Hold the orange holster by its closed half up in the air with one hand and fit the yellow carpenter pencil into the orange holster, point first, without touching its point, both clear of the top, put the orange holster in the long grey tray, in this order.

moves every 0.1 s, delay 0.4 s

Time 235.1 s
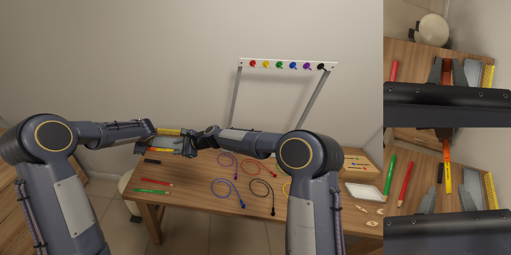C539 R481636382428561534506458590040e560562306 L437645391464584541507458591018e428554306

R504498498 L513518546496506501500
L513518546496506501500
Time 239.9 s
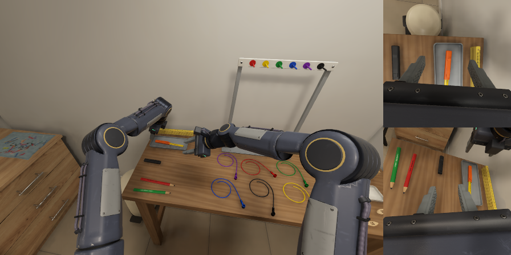C539 R492632379428561533506458590040e568557300 L449645423468589533524474594079e441578331

hold
hold
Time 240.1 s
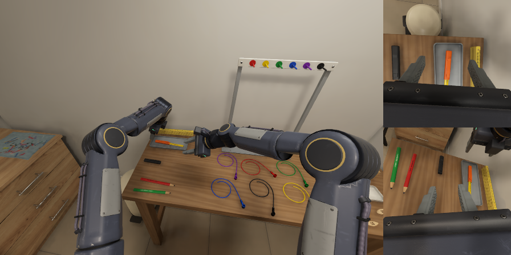C539 R492632379428561533506458590040e568557300 L449645423468589533524474594079e441578331

hold
hold
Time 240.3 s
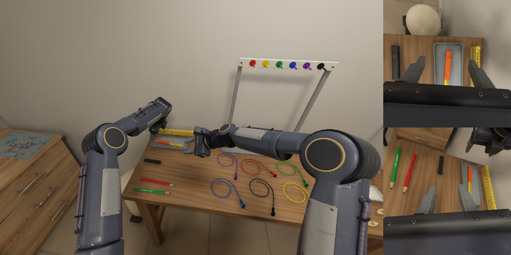C539 R492632379428561533506458590040e568557300 L449645423468589533524474594079e441578331

done
